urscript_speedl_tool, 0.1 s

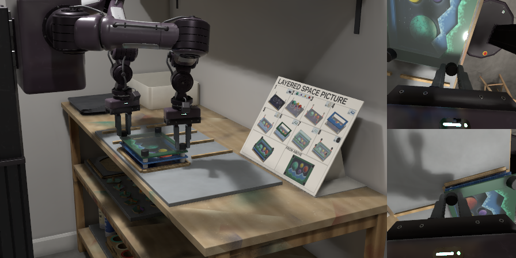R -36 527 1610, 0 100 -1, -97 0 -25, 24. L -244 527 1753, 0 100 1, -84 0 -55, 24. Base. Camera 609, 0 28 96, 100 0 0

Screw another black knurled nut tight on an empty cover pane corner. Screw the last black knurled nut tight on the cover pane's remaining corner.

speedl(in_tool([0.002, 0.005, 0.001, 0.00, -0.06, 2.23]), a=5) # right
rq_move(255) # right
speedl(in_tool([0.000, 0.000, 0.000, 0.01, 0.00, 2.21]), a=5) # left
rq_move(255) # left
set_base([0.000, 0.000, 0.00])
